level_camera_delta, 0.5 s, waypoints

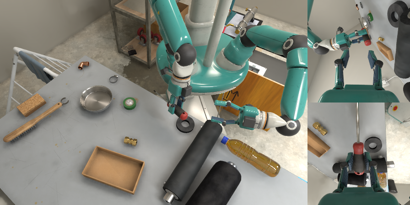R 87 678 450, -6 97 -24, 79 20 58, 32. L 230 631 403, -94 11 31, -8 84 -53, 54. Camera 814, 0 82 57, 100 0 0

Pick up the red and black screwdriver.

R526474492494457508468 L500500500
